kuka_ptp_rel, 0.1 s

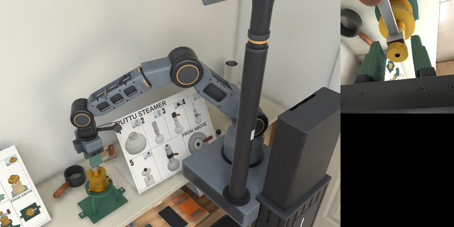R joints -61 38 79 1 64 -27, 317 470 234, -1 -1 -100, -100 4 1, 39. Torso joints 573. Base. Camera -506 782 1040, 63 -50 -60, -63 -77 -2

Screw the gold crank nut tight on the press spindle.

PTP_REL {A1 -0.23, A2 -0.04, A3 0.08, A4 -0.49, A5 0.06, A6 -12.10}
